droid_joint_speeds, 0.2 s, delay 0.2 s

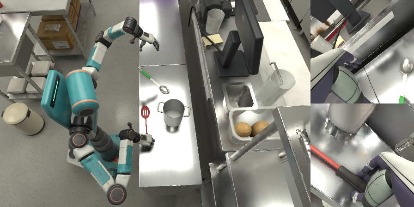R joints 72 55 -79 143 40 -91 81, 405 -127 15, 0 0 -100, 100 4 0, 36, tips 15 22 122, 21 73 123, 4 74 123, -12 73 120, -28 75 108. L joints 100 79 -52 106 86 -98 25, 449 407 310, 0 0 -100, -100 0 0, 93, tips 15 10 122, 21 -103 119, 4 -105 123, -13 -106 119, -28 -102 98. Torso joints 367. Camera 479 -553 1358, -1 47 -88, 100 -4 -2

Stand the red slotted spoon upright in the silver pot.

[0.00, 0.00, 0.00, 0.00, 0.00, 0.00, 0.00, 0.77, 0.001, 0.016, 0.000, 0.000, -0.022, 0.000, 0.000, -0.018, 0.000, 0.000, -0.021, 0.000, 0.000, -0.024, 0.000, 0.00, 0.00, 0.00, 0.00, 0.00, 0.00, 0.00, 0.00, 0.000, 0.000, 0.000, 0.000, 0.000, 0.000, 0.000, 0.000, 0.000, 0.000, 0.000, 0.000, 0.000, 0.000, 0.000, 0.000]
